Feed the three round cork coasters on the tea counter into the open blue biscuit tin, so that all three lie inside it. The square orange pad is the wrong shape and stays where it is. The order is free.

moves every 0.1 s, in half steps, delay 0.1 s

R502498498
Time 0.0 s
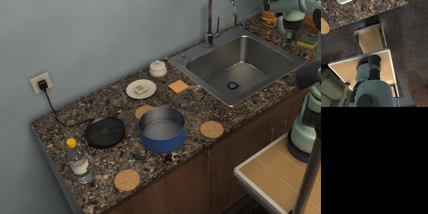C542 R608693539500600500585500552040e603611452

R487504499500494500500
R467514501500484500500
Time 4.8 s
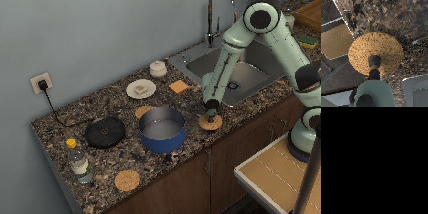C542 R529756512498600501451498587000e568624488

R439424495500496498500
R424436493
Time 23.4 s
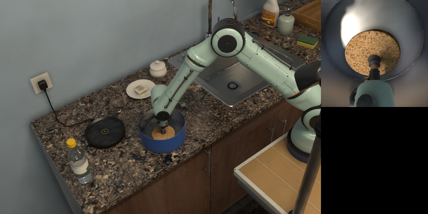C542 R480768509496600500427498569040e542647493

R504446499499500506500
R502430500501500514500
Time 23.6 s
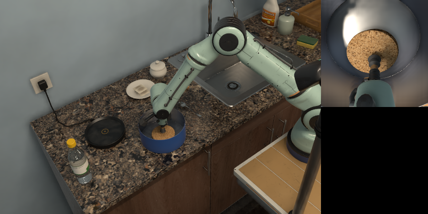C542 R480762509494600500427496569040e546643493

R502432500501500522500
R502440498501500531500
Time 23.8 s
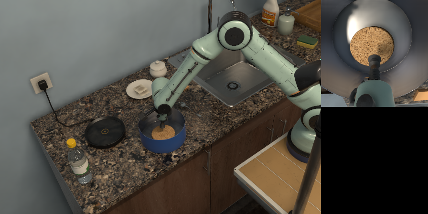C542 R480756509488599500428491569040e551638492

R504446499500500535500
R502448500500500535500
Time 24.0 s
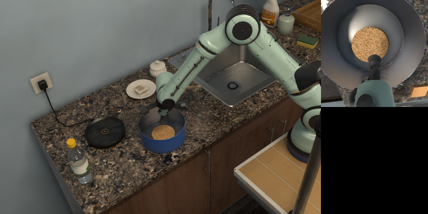C542 R480750509476597501429482569040e556633490

R502450500499500533500
R502452498499500533500
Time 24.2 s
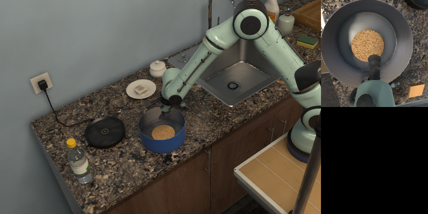C542 R480743509461592500433471569040e561629490

R502452498502500534500
R502452500502500534500
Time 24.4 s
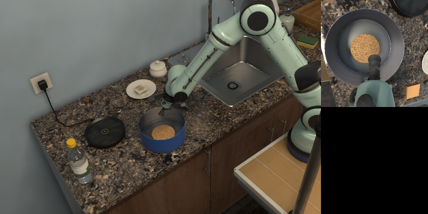C542 R480739509452588501436465569040e565626488

R502454500500500535500
R502456500500500535500
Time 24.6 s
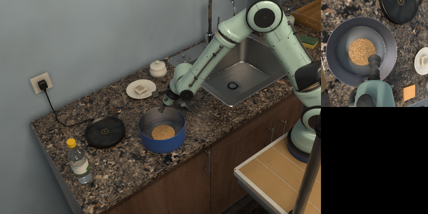C542 R480734509441581501442456568040e569623489

R503456497500500535500e528484496
R502458498501500533500e523488495
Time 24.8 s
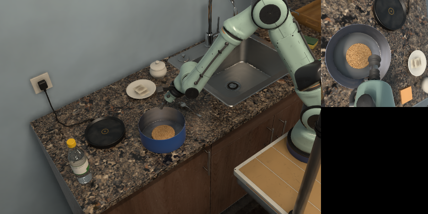C542 R480730509431572501448449568040e572621488

R502464498500500527500e516492500
R502472500501500520500
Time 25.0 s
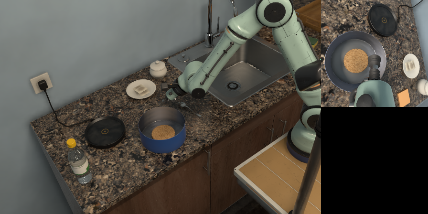C542 R480725509423564502454443568040e574620488

R502484498501500512500
hold
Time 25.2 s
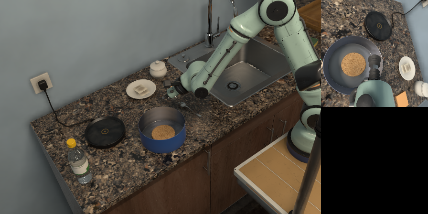C542 R480723509419558502458440568040e575620488

hold
hold
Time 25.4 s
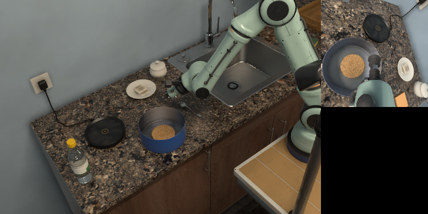C542 R480723509418558502459439568040e575620488

R502498498
hold
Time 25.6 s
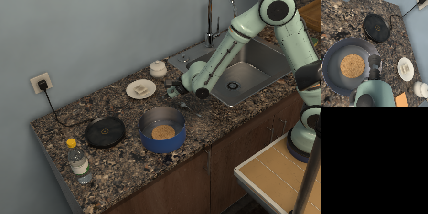C542 R480723509418558502459439568040e575620488

hold
hold
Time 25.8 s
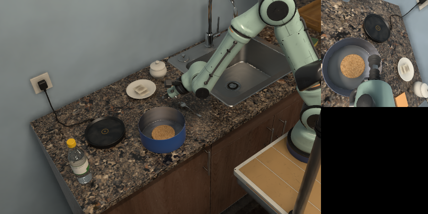C542 R480723509418558502459439568040e575620488

hold
hold
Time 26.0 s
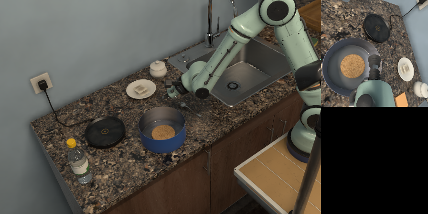C542 R480723509418558502459439568040e575620488

done
